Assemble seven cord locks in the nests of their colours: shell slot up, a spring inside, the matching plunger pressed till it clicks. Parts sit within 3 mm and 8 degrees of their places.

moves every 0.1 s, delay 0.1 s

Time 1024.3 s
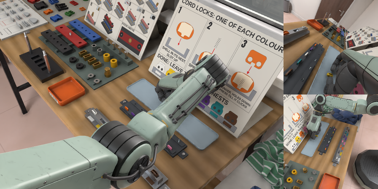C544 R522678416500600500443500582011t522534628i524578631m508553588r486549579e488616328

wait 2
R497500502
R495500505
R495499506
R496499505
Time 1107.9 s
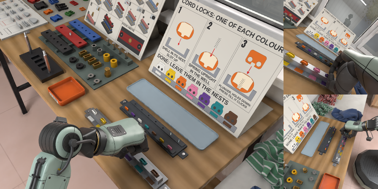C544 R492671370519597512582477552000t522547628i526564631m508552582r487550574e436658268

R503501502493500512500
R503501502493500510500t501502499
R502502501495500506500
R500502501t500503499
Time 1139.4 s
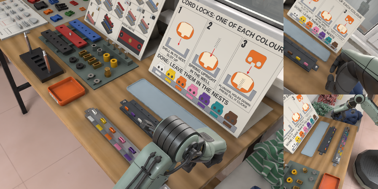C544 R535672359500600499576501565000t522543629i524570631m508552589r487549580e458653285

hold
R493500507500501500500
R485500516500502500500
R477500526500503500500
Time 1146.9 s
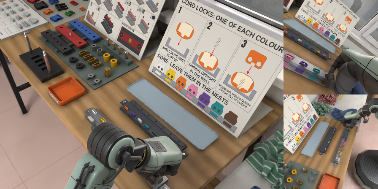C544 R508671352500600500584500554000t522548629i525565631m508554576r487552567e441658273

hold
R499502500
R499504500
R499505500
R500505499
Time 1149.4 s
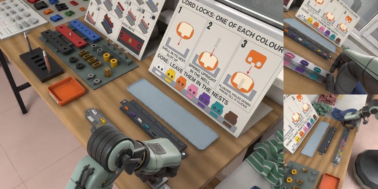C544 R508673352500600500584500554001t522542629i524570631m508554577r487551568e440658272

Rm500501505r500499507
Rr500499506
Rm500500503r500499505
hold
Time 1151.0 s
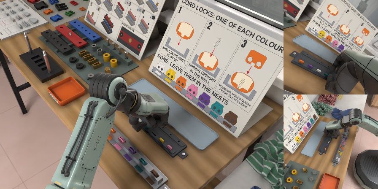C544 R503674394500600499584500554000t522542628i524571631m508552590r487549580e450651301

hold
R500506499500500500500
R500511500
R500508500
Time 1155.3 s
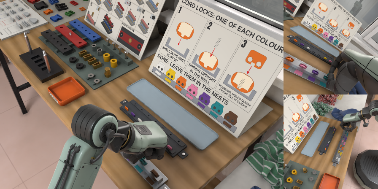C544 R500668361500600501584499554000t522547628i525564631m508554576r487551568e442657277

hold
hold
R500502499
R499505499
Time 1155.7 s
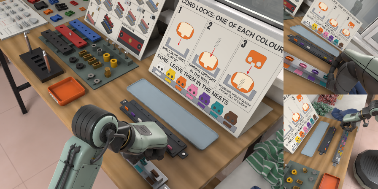C544 R500668361500600500584500554000t522547628i525564631m508554576r487551568e442657278

R499505499
R500504500
R500504500
R500503500
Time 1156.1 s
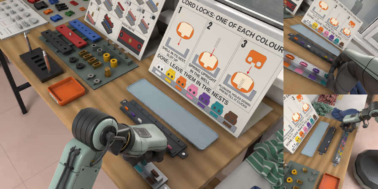C544 R500670361500600500584500554000t522547628i525564631m508554576r487551568e441657276

R500502500
R501502501
hold
R502502501
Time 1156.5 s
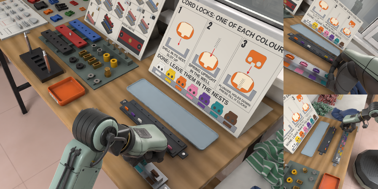C544 R500670361500600500584500554000t522547628i525564631m508554576r487551568e441657276

R502502501
hold
hold
R499501500
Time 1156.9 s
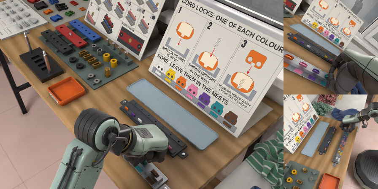C544 R501671361500600500584500554000t522547628i525564631m508554576r487551568e442657277

R499501499
R499501499
hold
hold
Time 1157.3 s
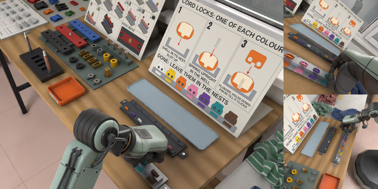C544 R500671361500600500584500554000t522547628i525564631m508554576r487551568e441657276

R499502500
R499504499
R500505499
R500505500
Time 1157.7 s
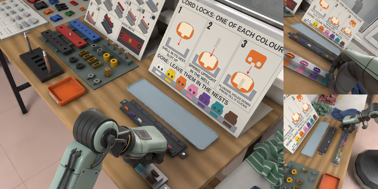C544 R500672361500600500584500554000t522547628i525564631m508554576r487551568e441658276

R500504500
R500504500
R500504500
hold
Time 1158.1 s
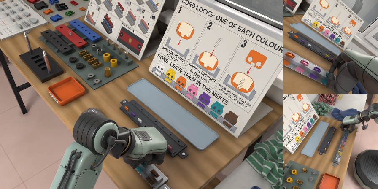C544 R500672361500600500584499554000t522547628i526564631m508554576r487551568e441658275

hold
R500500501500500500500
Rt502508496i501490494r500501500
hold
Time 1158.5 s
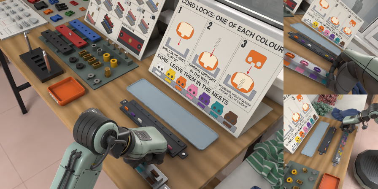C544 R500672361500600500584499554000t522547628i525564631m508554576r487551568e441658275

hold
Rt502508497i502491495
Rt501504499i501496498
Rt500499500i500501500
hold
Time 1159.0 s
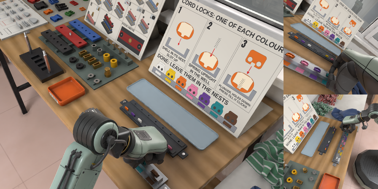C544 R500672361501600500584499554000t522547628i525564631m508554576r487552568e441658275

hold
Rt500498500i500502500
Rt500497500i499503500
Rt500496500i499505500m500499503r500499502
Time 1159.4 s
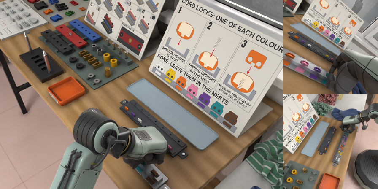C544 R500673361500600500584499554000t522546628i525566631m508554576r487552568e441658275

Rt500498500m500499507r500498506
Rm500498509r500499506
Rm500500507r500499507
Rt501500500m500500503r500499506
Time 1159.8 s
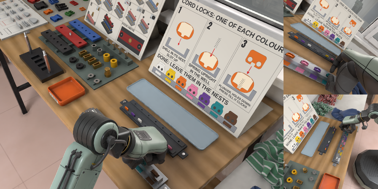C544 R500673361500600500584499554000t522543628i524570631m508552583r487550573e441658275

Rm500500503
Rm500500503r500499502
hold
Rm500501502r500500501
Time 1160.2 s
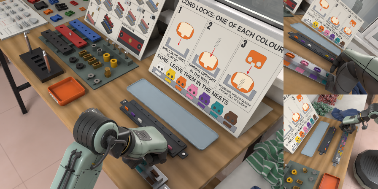C544 R500673361500600500584499554000t522543628i524571631m508552587r487549579e441658275

R500496502
R499491506
R496493519
R493499535
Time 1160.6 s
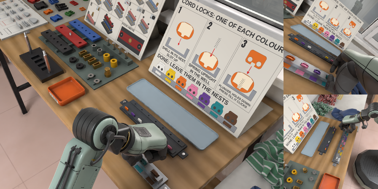C544 R500670363501600501584499554000t522543628i524571631m508552589r487549580e441657277

R492502546
R491503551
R491504551
R491503550
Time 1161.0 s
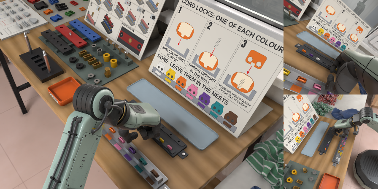C544 R496671384500600500584500554000t522543628i524571631m508552589r487549580e445655290

R491503549
R492503546
R494505534
R496508521
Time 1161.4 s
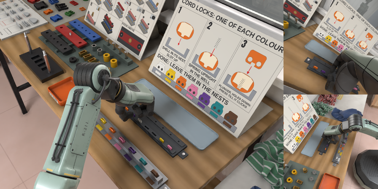C544 R493673404500600499584500554000t522543628i524571631m508552590r487549580e447649306

R498507509
hold
hold
R501506499
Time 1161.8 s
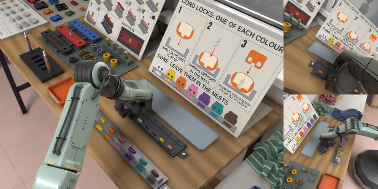C544 R492675408501600500584500554000t522543628i524571631m508552589r487549580e447647310

R501511500
R500508500
hold
hold
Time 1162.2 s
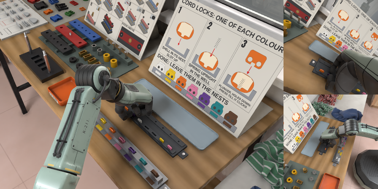C544 R492678408500600500584499554000t522543628i524571631m508552590r487549580e447648309

Rt500501500i501498499
Rt500504501i501494500
hold
Rt500504500i500495500
Rt500504500i500497500
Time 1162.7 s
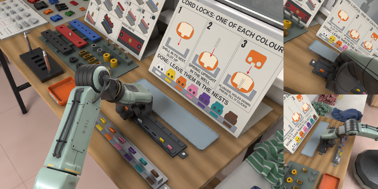C544 R492678408500600500584499554000t523546629i525565631m508552590r487549580e447648308

Rt500500499i500499499
Rt500503497i501496497m500500499r500500499
R500501500m500500497r500500497
Ri501496498m500500496r500500496
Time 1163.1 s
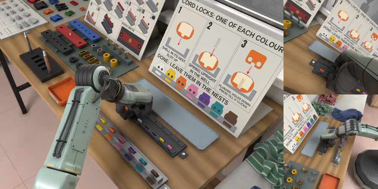C544 R492678408501600500584499554000t522547628i525564631m508552589r487549579e447648309

Rt501504499i501495498m500500496
Rm500500496r500500497
Rt501505498i501494497m500500496r500501497
hold
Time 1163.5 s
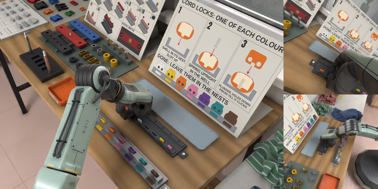C544 R492678408501600500584499554000t522547628i525564631m508553583r487549575e447648309

Rt501507497i501493496m500500497r500501497
hold
Rt501508496i501492495m500501497r500501497
hold
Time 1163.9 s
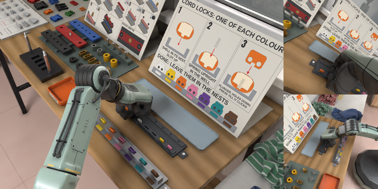C544 R492678408501600500584499554000t522547628i525564631m508553580r487550571e447648309

hold
Rt502509496i502491495m500500498r500501498
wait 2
R500500500
R500498500
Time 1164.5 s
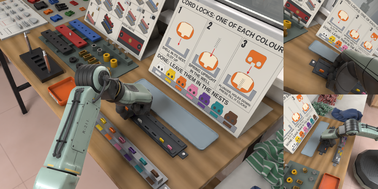C544 R492678408501600500584499554000t522547629i526564631m508554577r487552568e447648309

R500495500
R500492500
R500488497
R500485491
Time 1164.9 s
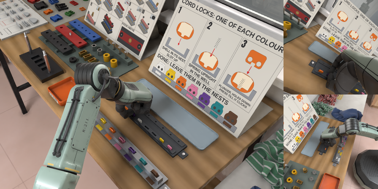C544 R492676408500600500584499554000t523547629i526564631m508554577r487552568e447647309

R501487476
R501491460
R501492450499500501500
R501491447
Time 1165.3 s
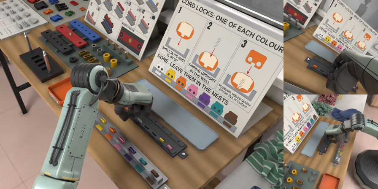C544 R492670398501600501584499554000t523547629i526564631m508554577r487552568e446650302

R501492449
R500494453
R500499466
R500504480499500500500
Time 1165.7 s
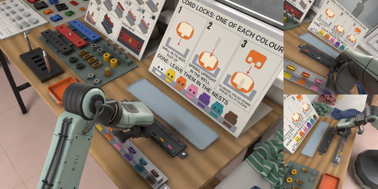C544 R492667376500600501584500554000t523547629i526564631m508554577r487552568e443655287

R501504491
hold
hold
hold
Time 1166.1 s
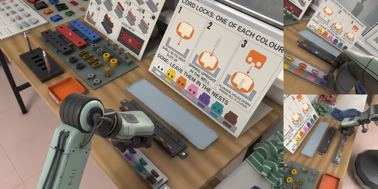C544 R492668370500600500584500554000t523547629i526564631m508554577r487552568e442657282

R499502499
R499504499
R499505500
R500505500
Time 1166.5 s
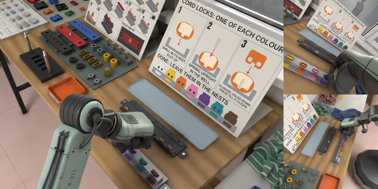C544 R492669370500600500584500554000t523547629i526564631m508554577r487552568e442657282

R500504500
R500502500
R501502500
R501502501
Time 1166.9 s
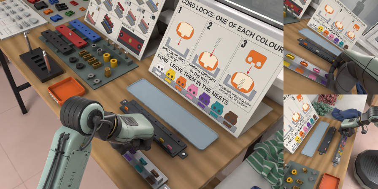C544 R492670370500600500584500554000t522547629i526564631m508554577r487552568e442657281

R501502501
R502502502
hold
hold
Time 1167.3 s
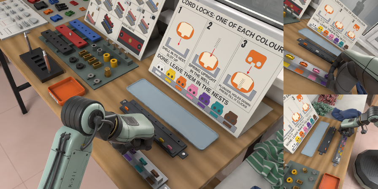C544 R493670370500600500584500554000t522547628i526564631m508554577r487552568e442657282

hold
R499500499
hold
R499501499
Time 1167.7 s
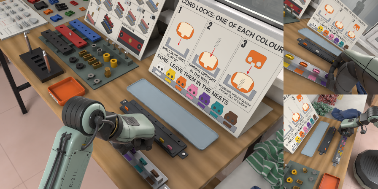C544 R493671370500600500584500554000t522547629i526564631m508554577r487552568e442657281

hold
hold
Ri501490494m500501499
hold
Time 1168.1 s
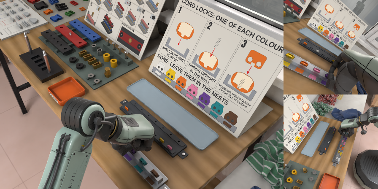C544 R492671370500600500584500554000t522547629i526564631m508554577r487552568e441657281

hold
R500501500
R499503500
R499505500
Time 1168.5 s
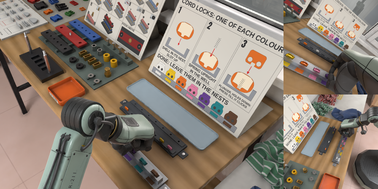C544 R493671370500600500584500554000t522547629i525564631m508554576r487552568e441657281

R500505500
R500505499
R500505499
hold
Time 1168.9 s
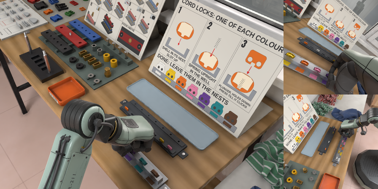C544 R492672370500600500584500554000t522547629i525564631m508554576r487552568e441657280

hold
R500500500500500500500
hold
hold
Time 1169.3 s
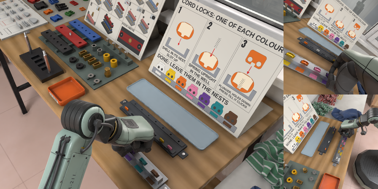C544 R492672370500600500584500554000t522547629i525564631m508554576r487552568e441657280

R500501500
Rt503508496i502491494
Rt501504498i501496497
Rt500499500i500501500
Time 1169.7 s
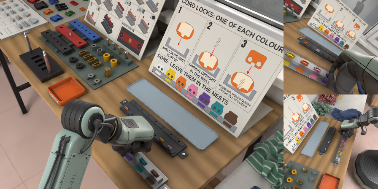C544 R492672370500600500584500554000t522547629i525564631m508554576r487552568e441657280

hold
hold
Rt500498500i500501500
Rt500497500i499503500
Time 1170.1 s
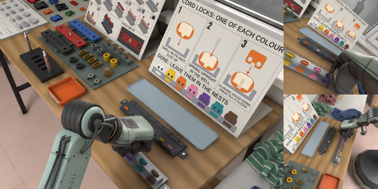C544 R492672370500600500584500554000t522546629i525565631m508554576r487552568e441657280

Rt500495500i499505500
Rt500497500i499505500m500499505r500498504
Rt500499500m500498509r500497507
Rt500501500m500498509r500497508
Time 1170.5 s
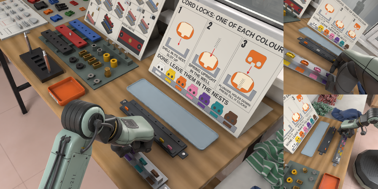C544 R492673370500600500584500554001t522542629i524569631m508554577r487551569e441657280

Rm500500507r500499507
Rm500499504
Rm499500503
Rr500500501
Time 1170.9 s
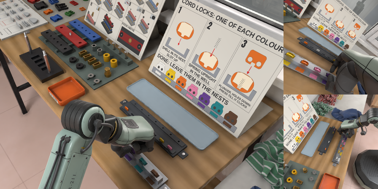C544 R492673370500600500584500554000t522542629i524571631m508552587r487548578e441657280

Rr500500501
R504496501m500501501
R509491501
R522494504m500500501
R539501508
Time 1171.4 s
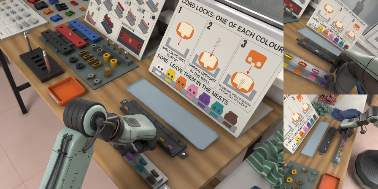C544 R494671370500600500584500554000t522542629i524571631m508553589r487548580e442657281

R548506509
R548507509500500500500
R538507507
R523508504
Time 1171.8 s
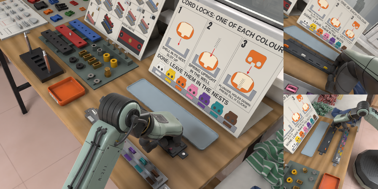C544 R510672373500600500584500554000t522542629i524571631m508552590r487548580e450654289

R511507502
hold
hold
R499506500
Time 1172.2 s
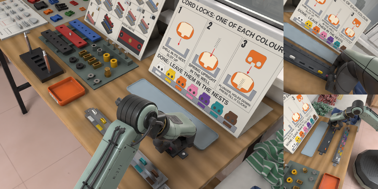C544 R520675375500600500584500554000t522542629i524571631m508552590r487548580e453653290

R499511500
R500508499
R500502500
R500500500
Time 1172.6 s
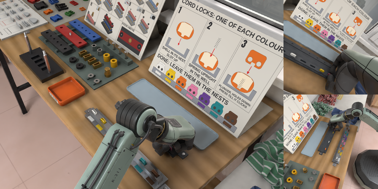C544 R519678375500600500584500554000t522542629i524571631m508552590r487548580e452654289

hold
Rt500501500i500497499
Rt500505500i501494500
hold
Rt500504500i501495500
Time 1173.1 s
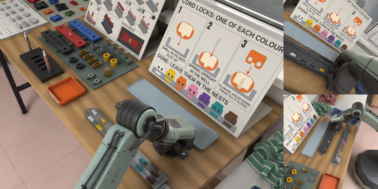C544 R519678375500600500584500554000t522545629i525567631m508552590r487548580e452654289

Rt500504500i500496499
Rt500500499i500498498
Rt501504497i501495497m500500497r500500498
Rt502507495i502492495m500500496r500500496
